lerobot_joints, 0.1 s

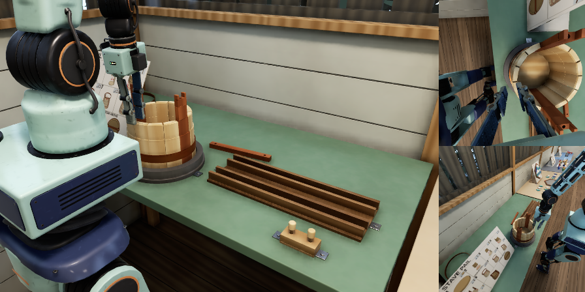R joints -10 8 20 143 -8 27 115, 295 144 197, 6 2 -100, 98 20 6, 26. Torso joints 435. Base. Camera -274 -572 545, 71 54 -45, 60 -80 -1
{"j1.pos": -9.9, "j2.pos": 7.7, "j3.pos": 20.2, "j4.pos": 142.7, "j5.pos": -7.8, "j6.pos": 26.8, "j7.pos": 115.1, "grip.pos": 19, "t1.pos": 435.0, "forward.pos": 0.0, "left.pos": 0.0, "turn_left.pos": 0.0}

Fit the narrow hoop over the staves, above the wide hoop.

{"j1.pos": -8.1, "j2.pos": 4.9, "j3.pos": 22.0, "j4.pos": 137.7, "j5.pos": -5.2, "j6.pos": 34.6, "j7.pos": 102.8, "grip.pos": 19, "t1.pos": 435.1, "forward.pos": 0.0, "left.pos": 0.1, "turn_left.pos": 0.0}
